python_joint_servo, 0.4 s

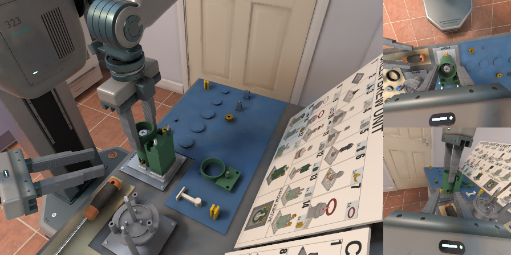R joints 73 87 -94 141 -60 11 -51, 435 -191 99, 39 86 -34, 91 -42 0, 46. L joints 109 7 -100 105 -74 78 95, 485 -78 104, 0 0 -100, 0 100 0, 52. Torso joints 620. Camera 808 -386 538, -38 61 -70, 87 49 -4
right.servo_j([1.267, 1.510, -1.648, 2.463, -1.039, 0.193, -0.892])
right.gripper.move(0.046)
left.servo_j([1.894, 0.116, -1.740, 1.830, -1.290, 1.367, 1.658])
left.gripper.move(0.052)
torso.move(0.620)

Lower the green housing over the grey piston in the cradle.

right.servo_j([1.267, 1.510, -1.649, 2.463, -1.040, 0.192, -0.892])
left.servo_j([1.886, 0.114, -1.746, 1.828, -1.297, 1.363, 1.659])
left.gripper.move(0.063)
